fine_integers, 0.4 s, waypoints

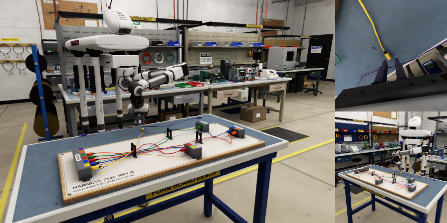R 474 -80 52, -22 25 -94, -75 -66 0, 21. Base. Camera 1488 -805 437, -71 66 -25, 68 73 -1
47370,-8018,5210,-27009,12172,4684,2059,0,0,0

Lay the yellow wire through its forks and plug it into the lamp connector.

47901,-7158,1718,-28629,8905,4916,2059,4,-7,-5
